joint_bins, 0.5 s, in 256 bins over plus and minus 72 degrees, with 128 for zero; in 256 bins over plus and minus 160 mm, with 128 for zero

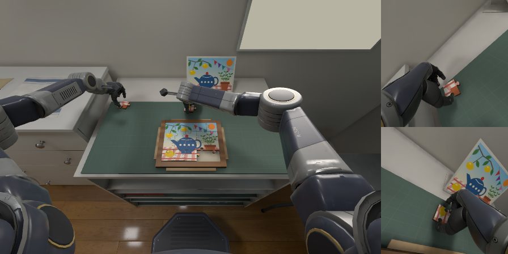R joints 0 77 -100 50 47 -59 77, 659 10 24, 3 0 -100, 99 -15 3, 32, tips 15 14 124, 15 79 126, 7 43 75, -10 40 66, -22 39 59. L joints 44 85 -111 49 107 -33 -10, 682 357 48, 2 -1 -100, -99 16 -3, 32, tips 15 -14 125, 15 -79 125, 6 -43 74, -10 -40 66, -22 -39 59. Torso joints 615. Base. Head 0 54. Camera 108 2 606, 58 0 -81, 0 -100 0

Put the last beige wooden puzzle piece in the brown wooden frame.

128 128 128 128 128 128 128 65 128 131 128 128 123 128 128 128 128 128 128 128 128 128 128 128 128 128 128 128 128 128 85 128 128 128 128 128 128 128 128 128 128 128 128 128 128 128 128 128 128 128 128 128
